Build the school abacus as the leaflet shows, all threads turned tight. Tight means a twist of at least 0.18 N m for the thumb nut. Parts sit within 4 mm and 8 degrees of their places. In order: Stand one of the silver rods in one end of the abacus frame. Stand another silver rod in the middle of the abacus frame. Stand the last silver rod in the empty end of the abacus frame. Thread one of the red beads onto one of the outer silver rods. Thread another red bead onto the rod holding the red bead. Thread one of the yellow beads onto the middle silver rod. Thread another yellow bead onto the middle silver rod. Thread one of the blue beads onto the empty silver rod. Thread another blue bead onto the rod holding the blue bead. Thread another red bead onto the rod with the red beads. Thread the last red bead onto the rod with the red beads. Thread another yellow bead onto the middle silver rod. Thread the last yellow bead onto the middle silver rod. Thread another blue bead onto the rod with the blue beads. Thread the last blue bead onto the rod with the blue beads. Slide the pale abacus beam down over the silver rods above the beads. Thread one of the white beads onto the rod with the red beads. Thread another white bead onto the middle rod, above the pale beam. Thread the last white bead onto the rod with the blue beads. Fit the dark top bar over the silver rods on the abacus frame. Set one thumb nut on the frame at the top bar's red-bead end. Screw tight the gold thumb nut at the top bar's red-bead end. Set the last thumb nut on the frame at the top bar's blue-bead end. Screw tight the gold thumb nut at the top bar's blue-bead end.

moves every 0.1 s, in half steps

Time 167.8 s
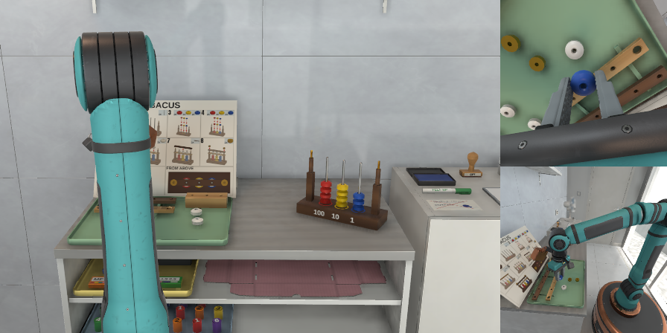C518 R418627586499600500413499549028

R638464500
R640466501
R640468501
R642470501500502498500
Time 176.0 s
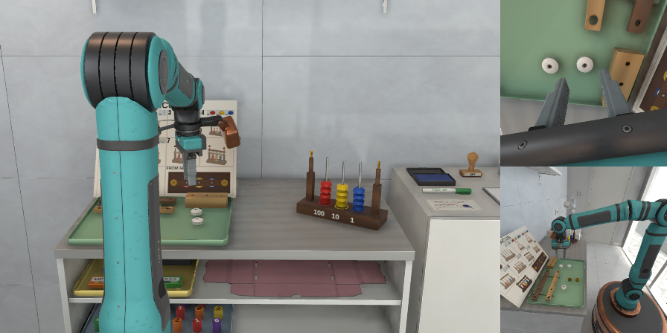C518 R456626595501600500468500595038

R363538504500544502500
R365538504500542502500
R367540505500538502500
R375542505500532502500
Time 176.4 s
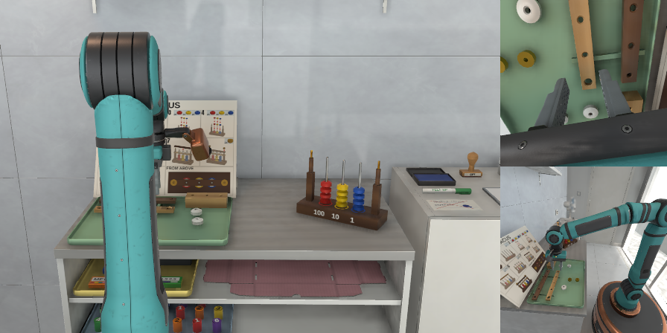C518 R433633596501600500492500600038

R396538504500522500500
R423530502
R455518499
R480508499
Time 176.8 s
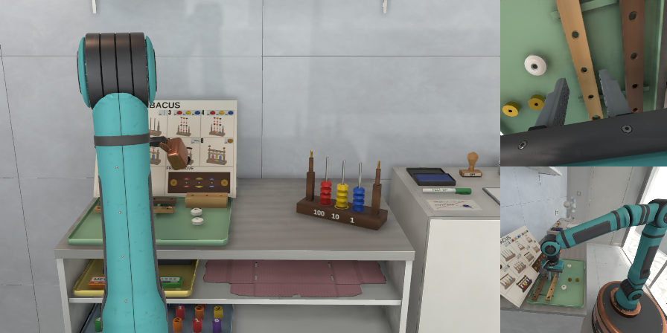C518 R420638597501600500500500600038

R496500499501500502500
hold
hold
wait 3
R505496497
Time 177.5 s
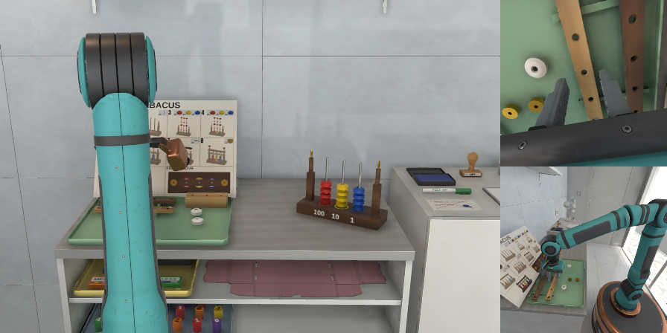C518 R420638597500600500499500600038

hold
hold
hold
hold
R500508500
